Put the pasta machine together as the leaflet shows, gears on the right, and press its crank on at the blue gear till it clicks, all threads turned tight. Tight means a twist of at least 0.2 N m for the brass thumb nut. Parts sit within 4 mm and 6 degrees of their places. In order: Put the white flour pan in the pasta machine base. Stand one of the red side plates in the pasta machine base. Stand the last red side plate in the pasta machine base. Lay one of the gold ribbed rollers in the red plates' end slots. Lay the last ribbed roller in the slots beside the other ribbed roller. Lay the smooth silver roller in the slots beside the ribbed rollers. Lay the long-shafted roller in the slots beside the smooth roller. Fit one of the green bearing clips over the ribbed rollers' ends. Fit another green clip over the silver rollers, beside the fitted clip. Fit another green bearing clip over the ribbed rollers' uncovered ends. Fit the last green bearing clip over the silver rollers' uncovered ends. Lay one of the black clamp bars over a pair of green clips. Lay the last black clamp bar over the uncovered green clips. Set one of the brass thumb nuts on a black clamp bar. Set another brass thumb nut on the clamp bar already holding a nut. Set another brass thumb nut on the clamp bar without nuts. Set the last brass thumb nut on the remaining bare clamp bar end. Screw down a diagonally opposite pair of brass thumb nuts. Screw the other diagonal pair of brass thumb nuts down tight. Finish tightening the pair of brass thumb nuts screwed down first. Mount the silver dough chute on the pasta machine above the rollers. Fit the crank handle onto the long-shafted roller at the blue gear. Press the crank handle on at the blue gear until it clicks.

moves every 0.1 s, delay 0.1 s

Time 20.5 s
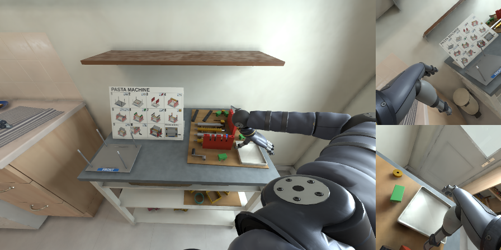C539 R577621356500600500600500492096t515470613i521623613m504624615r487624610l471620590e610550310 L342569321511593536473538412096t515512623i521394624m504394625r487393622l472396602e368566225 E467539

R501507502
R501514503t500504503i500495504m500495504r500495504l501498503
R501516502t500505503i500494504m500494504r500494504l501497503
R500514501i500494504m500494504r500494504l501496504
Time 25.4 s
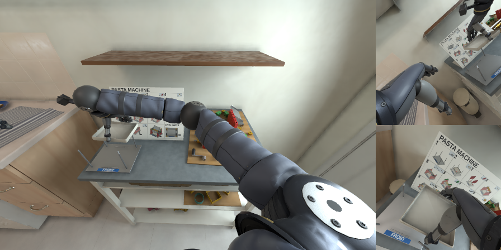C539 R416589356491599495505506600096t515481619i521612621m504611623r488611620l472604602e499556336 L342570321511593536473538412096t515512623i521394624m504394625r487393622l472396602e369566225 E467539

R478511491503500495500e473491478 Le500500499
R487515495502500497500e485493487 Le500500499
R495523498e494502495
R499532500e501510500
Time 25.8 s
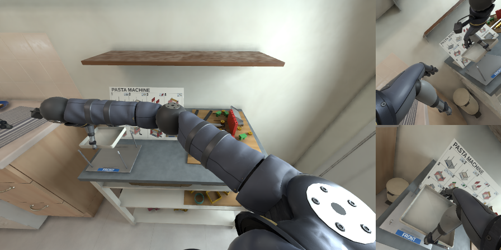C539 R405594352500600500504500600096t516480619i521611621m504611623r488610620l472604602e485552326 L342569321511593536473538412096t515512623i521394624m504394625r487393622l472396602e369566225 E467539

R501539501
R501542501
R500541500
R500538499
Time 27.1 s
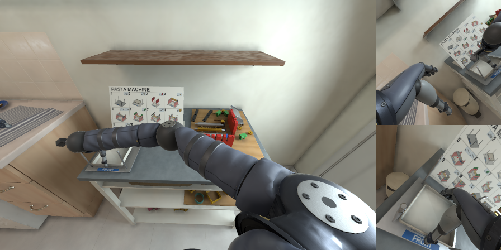C539 R405624352500600500505500600096t516480619i521611621m504611623r488610620l472604602e485566324 L342569321511593536473538412096t515512623i521394624m504394625r487393622l472396602e368565225 E467539

hold
R501501500500500501500
R501502501500499502500
R501503502500499502500
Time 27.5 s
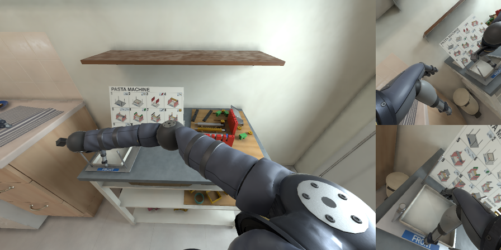C539 R405624352500600500504500600096t515480619i521611621m505610623r488610620l472604602e485566324 L342569321511593536473538412096t515512623i521394624m504394625r487393622l472396602e369565225 E467539

R502503502500499502500
R502503501500499502500
R502502501500499502500
R501502501500500502500
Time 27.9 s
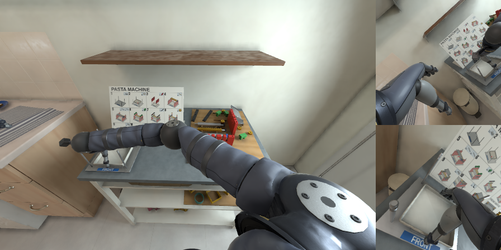C539 R405625353497600500503500600096t515480619i521611621m505610623r488610620l472604602e487567326 L342569321511593536473538412096t515512623i521394624m504394625r487393622l472396602e368565225 E467539

R501502501501500502500
R501502500
hold
hold
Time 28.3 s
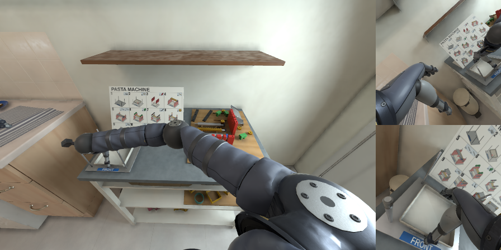C539 R406626353494600501502499600096t515480619i521611621m505610623r488610620l472604602e489568327 L342569321511593536473538412096t515512623i521394624m504394625r487393622l472396602e368565225 E467539

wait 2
Rt498505501i500494502m500496501r500498501
R500500500500500501500t500499500i500499500m500499500r500499500
Rt500499499i500502499m500502499r500501499l500502499
R500499500499500500500t500498498i500503498m500503498r500503498l500503498
R501493500500500499500t500497498i500504498m500504498r500504498l500504497
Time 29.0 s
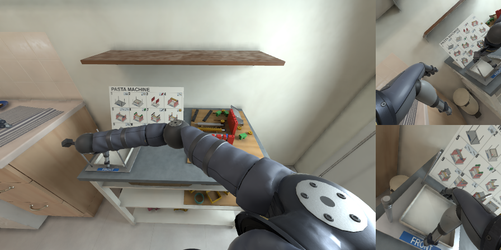C539 R406626353493600501502499600096t516478618i522613620m505612623r488611619l472605602e489568327 L342569321511593536473538412096t515512623i521394624m504394625r487393622l472396602e368565225 E467539

R501486500t505494496i500506496m500507495r500509494l500510493
R501476500500500500500t499497498i500504497r500507495
R501467500t498500499
R501460500r500501499l499504497
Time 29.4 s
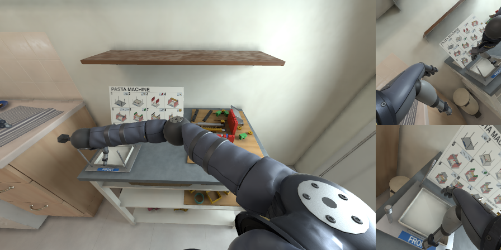C539 R406618353494600501502500600096t517473615i522618616m505619618r488620614l472613596e489565328 L342569321511593536473538412096t515512623i521394624m504394625r487393622l472396602e368565225 E467539

R500457500
R500458500l500502498
R500463500i499500500l500501499
R500473500e499482500
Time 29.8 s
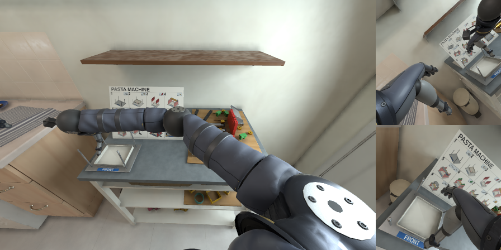C539 R406600353494600501502499600096t515475615i522619616m505620617r488620613l472616594e490557330 L342569321511593536473538412096t515512623i521394624m504394625r487393622l472396602e368565225 E467539

R500482500e499483499 Le500498499
R500491500e501490500
hold
R500500500
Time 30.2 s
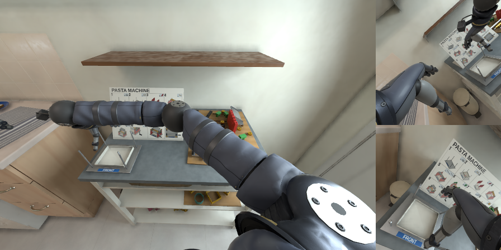C539 R406595353494600501502500600096t515475615i521619616m505620617r488620613l472616593e490552330 L342570321511593536473538412096t515512623i521394624m504394625r487393622l472396602e368566225 E467539

hold
hold
Rt500501502i501498502m500499501r500498501
Rt503505504i502494505m500496503r499481504l500492506
Rt502509506i502489507m501491506r500438493l503461514
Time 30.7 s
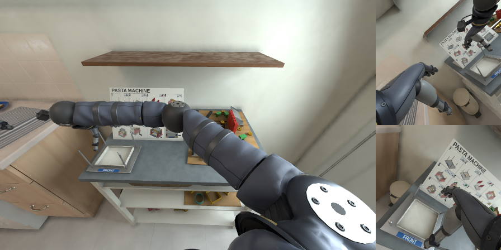C539 R406596353494600501502500600096t515475616i521618616m505619617r488620614l472616593e490552330 L342570321511593536473538412096t515512623i521394624m504394625r487393622l472396602e368566224 E467539

Rt502511505i502489506m502489506r502427466l506431495
Rt499508504m502491505r503450450l507437462
Rt498505502l505469457
Rm500498501l501494474
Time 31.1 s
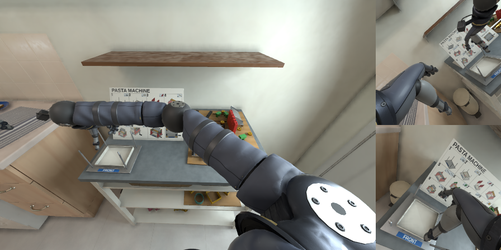C539 R406596353494600501502500600096t517487623i524606624m507607625r490541575l479540576e490552330 L342570321511593536473538412096t515512623i521394624m504394625r487393622l472396602e368566224 E467539

Rr500500495l500500492
Rr500500498l500500496
R501500500t500504501i500493501m500496500
R507498502t500511501i500485501m500488500
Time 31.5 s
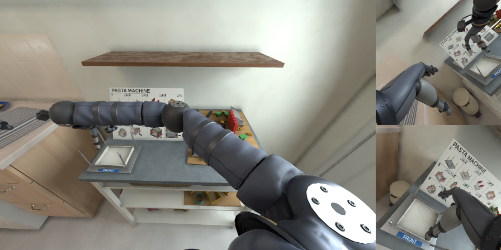C539 R406596353494600501502500600096t515488623i524606624m506606625r490540566l478539561e490552330 L342570321511593536473538412096t515512623i521394624m504394625r487393622l472396602e368566224 E467539

R515496504500499499500t500512501i500486501m500488500
R525494506t500513500i500489500m500488500
R535492508500499499500t500512500i500489500m500488500
R546490511500499498500t500512500i500489500m500488500e540493523
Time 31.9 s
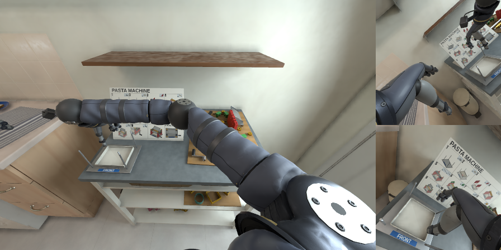C539 R412594354495600501501499600074t515502624i524589626m506592625r490540566l478539560e495552334 L342570321512593536473538412096t515512623i521394624m504394625r487393622l472396602e369566225 E467539

R553490513500498497500t500512500i500489500m500488500
R558492514499498497500t500511500i500490500m500488500
R561494514498498498500t500509500i500494500m500495500
R562498513498499497500t500502500i500497500m500495500e557498513
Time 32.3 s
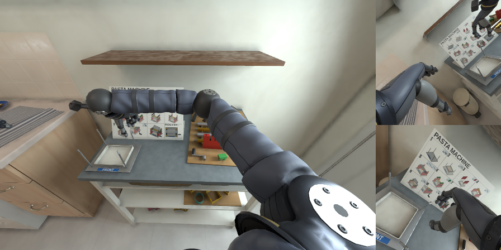C539 R434589360498600501499499600044t515517624i524575626m506576626r490540566l478539560e516549344 L342569321512593536473538412096t515512623i521394624m504394625r487393622l472396602e369566225 E467539

R562500512498499497500t500503500
R561501511498499497500i500498499m500498499
R561502510499500496500t500508499i500495499m500496499r500501498l501500498
R562503509499501495500t500501500i500501500m500499500r500501500l501500500e555500496
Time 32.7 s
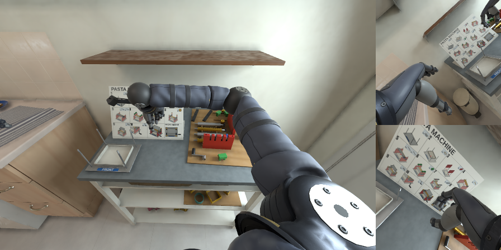C539 R464588365502600499497501600034t515522624i524570625m506572625r490540566l478539559e548550347 L342568321512593536473538412096t515512623i521394624m504394625r487393622l472396602e368565225 E467539

R562504508500501495500i500502500r500500501e554498491 Le500498499
R561504506500502494500m500502500
R561505504500503492500m500501500
R560507503500503492500
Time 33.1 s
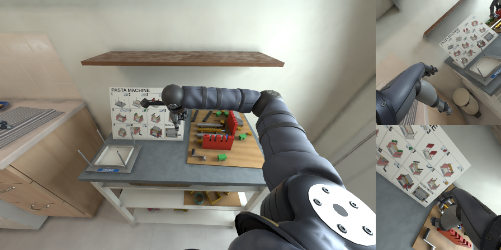C539 R488591368508600499499501600033t515523624i524571625m506571625r490540566l479539559e565550344 L342570321511593536473538412096t515512623i521394624m504394625r487393622l472396602e368566225 E467539

R560513500500503492500
R558516498500503493500
R554518496500503494500
R546518495500503495500
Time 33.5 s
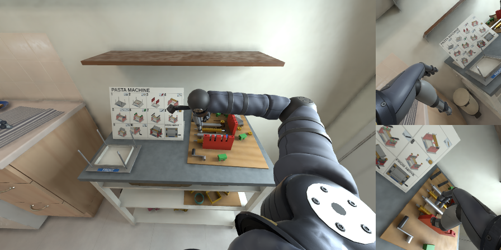C539 R515596369519598498504501600034t515523624i524571625m506571625r490540566l479539560e585553335 L342569321512593536473538412096t515512623i521394624m504394625r487393622l472396602e368566225 E467539

R537516496501502496500
R526512497500502497500
R517508498500501498500
R508504499
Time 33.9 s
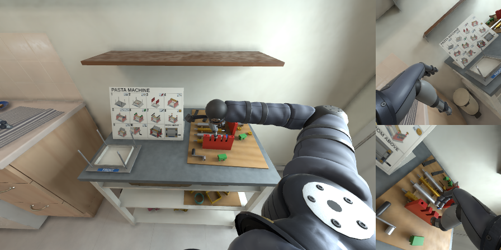C539 R532602367525597498507500600034t515523624i524571625m506571625r490540566l479539560e597554326 L342569321511593536473538412096t515512623i521394624m504394625r487393622l472396602e368566225 E467539

hold
hold
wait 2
R502506500e501507499
R504513500t500505500i500497500m500496500
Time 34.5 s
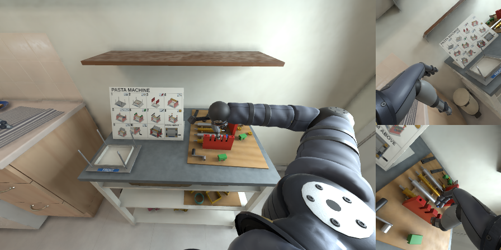C539 R534603366526597498507500600034t515523624i524571625m506571625r490540566l479539560e599554324 L342569321511593536473538412096t515512623i521394624m504394625r487393622l472396602e368566225 E467539

R504516500
R504514500t500505500i500497500m500495500
R503510499t500505500i500497500m500495500
R501503500t500504500i500497500m500495500
